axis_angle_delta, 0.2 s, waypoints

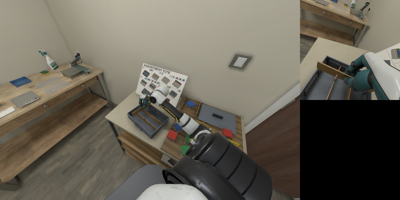R 483 -336 99, 3 28 -96, 100 6 5, 0, tips 16 39 124, 24 52 126, 7 53 125, -10 43 56, -22 42 51. Base. Head -40 43. Camera 61 -58 661, 55 -46 -69, -64 -77 1

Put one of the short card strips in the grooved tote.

position: 0.1 -0.1 -1.0; rotation: -0.60 -0.12 -0.79 0.4; gripper: 0.0; thumb: 0.2 1.2 -0.4; index: -0.2 -0.6 -0.2; middle: -0.1 -0.5 -0.2; ring: 0.0 0.0 0.0; little: 0.0 0.0 0.0
base: 0.0 0.0 0.0
